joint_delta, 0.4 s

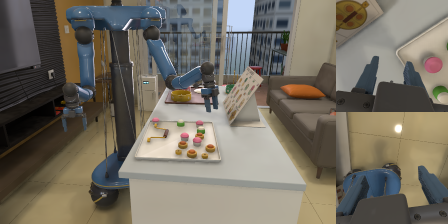R joints 9 4 111 0 -112 -9, 452 -271 807, 5 0 -100, 0 -100 0, 94. L joints 28 32 88 -5 -111 0, 559 488 910, 9 14 -99, 50 -86 -8, 48. Torso joints 627. Base. Camera 1813 24 1361, -93 16 -34, 17 99 -1

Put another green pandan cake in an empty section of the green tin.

L420603294530547586500 B500500500
